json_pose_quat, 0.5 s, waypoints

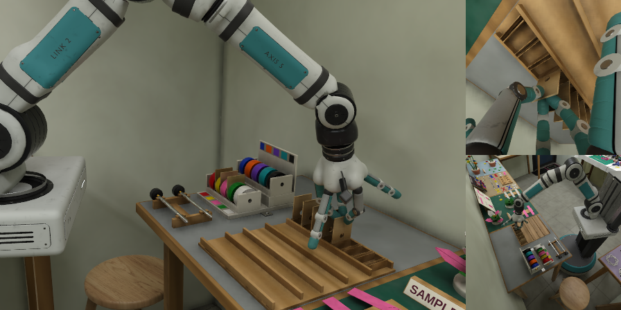R 701 -3 74, 26 18 -95, -34 94 9, 7, tips 0 -11 146, 111 -36 131, 7 9 147, -7 9 147, -113 -37 129. Base. Camera 300 -808 448, 19 94 -28, 98 -18 4
{"arm": {"position": [0.701, -0.003, 0.074], "rotation": [0.145, -0.164, 0.973, 0.069], "gripper": 0.007, "thumb": [0.000, -0.011, 0.146], "index": [0.111, -0.036, 0.131], "middle": [0.007, 0.009, 0.147], "ring": [-0.007, 0.009, 0.147], "little": [-0.113, -0.037, 0.129]}, "base": [0.000, 0.000, 0.000]}

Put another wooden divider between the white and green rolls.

{"arm": {"position": [0.700, -0.003, 0.075], "gripper": 0.000, "thumb": [0.000, -0.005, 0.145], "index": [0.112, -0.037, 0.129], "middle": [0.003, 0.004, 0.145], "ring": [0.000, 0.001, 0.146], "little": [-0.112, -0.036, 0.130]}}
